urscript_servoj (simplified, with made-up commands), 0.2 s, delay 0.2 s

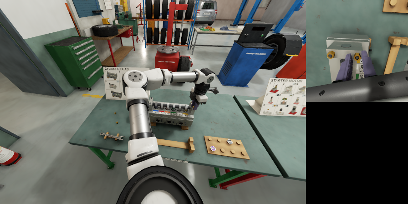R joints -27 105 96 95 75 82 -172, 745 -189 991, 0 -1 -100, -96 -28 0, 21. Torso joints 681. Base. Camera 251 12 1477, 71 10 -69, 14 -99 0
servoj([-0.4695, 1.8314, 1.6786, 1.6498, 1.3143, 1.4348, -3.0000])
rq_move(206)
set_torso([0.681])
set_base([0.000, 0.000, 0.0000])

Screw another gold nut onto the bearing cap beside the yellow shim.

rq_move(254)
set_base([0.000, 0.000, -0.0001])
